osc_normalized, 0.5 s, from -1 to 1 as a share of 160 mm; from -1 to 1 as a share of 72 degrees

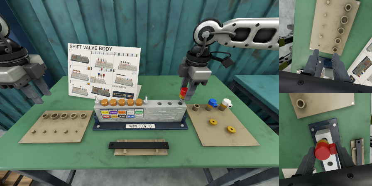R 419 -231 174, 0 0 -100, -99 12 0, 44. L 437 275 200, 1 0 -100, 99 -12 1, 30. Base. Head -8 40. Camera 125 -11 441, 76 -10 -64, -13 -99 0

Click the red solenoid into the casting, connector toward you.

[-0.001, 0.021, -0.062, -0.006, 0.001, -0.007, 0.38, 0.000, 0.000, 0.000, 0.000, 0.000, 0.000, 0.45, 0.000, 0.000, 0.000, 0.000, 0.000]
